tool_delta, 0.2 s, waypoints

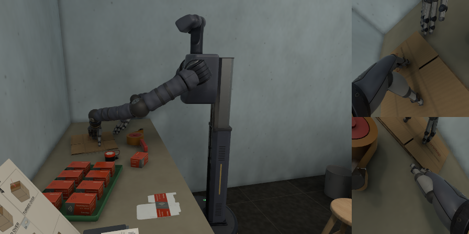R -322 499 1567, 18 97 13, -81 22 -55, 28, tips 55 104 74, 27 141 100, 5 154 101, -18 145 97, -40 122 87. L -470 499 1349, -3 100 5, 38 6 -92, 96, tips 15 13 123, 21 -106 124, 4 -108 125, -13 -107 122, -28 -104 102. Base. Camera 1320, 0 25 97, 100 -1 0

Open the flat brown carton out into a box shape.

R498503501500500500501i500503497m500500500r500500500l499502497 L503503519501502501494t499479504m503510502 B500500500
